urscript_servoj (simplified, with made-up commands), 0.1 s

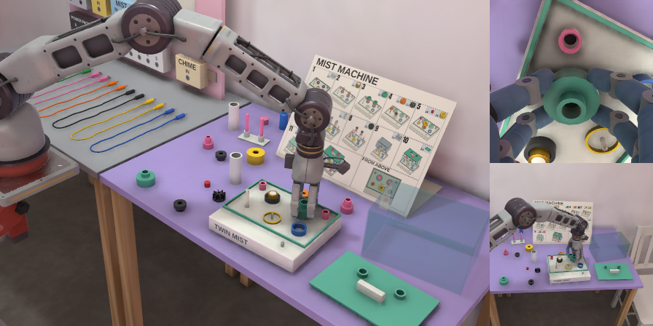R joints 59 59 62 0 59 91, 668 -625 821, 0 0 -100, -87 -50 0, 26, tips 19 -21 145, 18 21 145, -18 24 145, -18 -23 146. Torso joints 363. Base. Camera -265 -1258 1634, 64 56 -53, 67 -74 3
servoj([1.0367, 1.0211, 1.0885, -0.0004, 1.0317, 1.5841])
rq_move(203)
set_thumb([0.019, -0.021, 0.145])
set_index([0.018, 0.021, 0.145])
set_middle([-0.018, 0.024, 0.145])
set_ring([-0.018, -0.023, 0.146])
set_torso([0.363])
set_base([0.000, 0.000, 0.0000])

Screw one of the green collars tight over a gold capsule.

servoj([1.0362, 1.0222, 1.0858, -0.0012, 1.0358, 1.4910])
rq_move(233)
set_thumb([0.018, 0.003, 0.134])
set_index([0.018, -0.014, 0.128])
set_middle([-0.018, -0.013, 0.127])
set_ring([-0.018, 0.014, 0.127])
